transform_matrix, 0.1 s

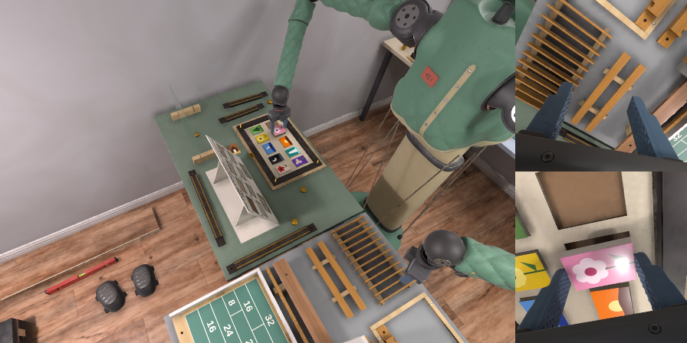R 436 -502 43, 5 15 -99, -100 -2 -5, 67. L 504 409 333, 0 0 -100, 92 39 0, 58. Base. Camera 1039 434 1267, -25 -50 -83, -89 45 1
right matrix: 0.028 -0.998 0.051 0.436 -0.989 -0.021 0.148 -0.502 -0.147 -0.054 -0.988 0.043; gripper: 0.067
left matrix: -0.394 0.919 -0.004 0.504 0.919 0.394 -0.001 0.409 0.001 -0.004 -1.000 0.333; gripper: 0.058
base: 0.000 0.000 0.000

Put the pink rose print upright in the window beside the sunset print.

right matrix: 0.027 -0.998 0.051 0.436 -0.989 -0.019 0.148 -0.503 -0.146 -0.054 -0.988 0.040; gripper: 0.062
left matrix: -0.394 0.919 -0.004 0.504 0.919 0.394 0.000 0.408 0.001 -0.004 -1.000 0.333
